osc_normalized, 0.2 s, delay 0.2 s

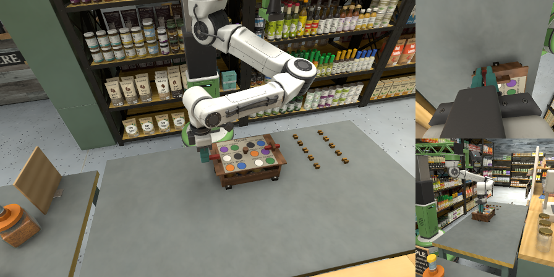R 671 -103 127, 1 0 -100, -100 1 -1, 11. Base. Camera 1214 -148 689, -75 9 -66, 17 98 -7

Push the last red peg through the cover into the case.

[-0.028, -0.009, -0.068, 0.000, 0.000, 0.000, 1.00, 0.000, 0.000, 0.000]
